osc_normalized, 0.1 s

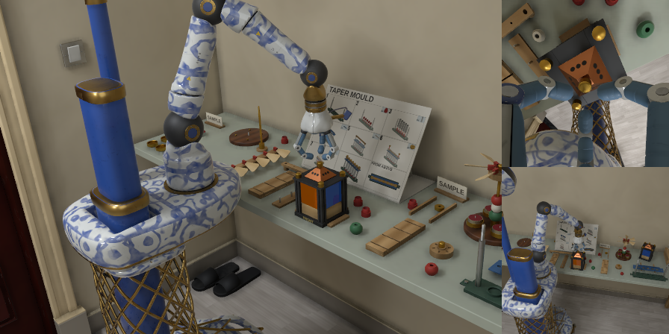R 353 -234 190, 4 1 -100, -85 -52 -4, 31, tips 0 -24 132, 20 11 132, -20 12 132. Base. Camera -738 -1346 891, 55 72 -42, 77 -63 -8

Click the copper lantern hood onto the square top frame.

[-0.073, -0.005, 0.089, 0.000, 0.000, 0.000, 0.27, 0.000, -0.021, 0.025, 0.027, 0.015, 0.038, -0.026, 0.013, 0.038, 0.000, 0.000, 0.000]
